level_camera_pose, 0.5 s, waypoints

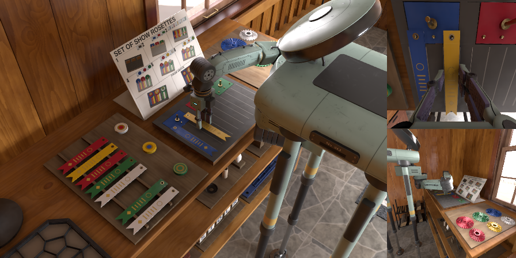R 34 1076 1070, 1 100 -1, 65 0 76, 30. Base. Camera 1132, 0 72 69, 100 0 0
R509769517501600499565500576030 B500500500

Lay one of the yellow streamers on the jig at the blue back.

R508771518501600498565501576029
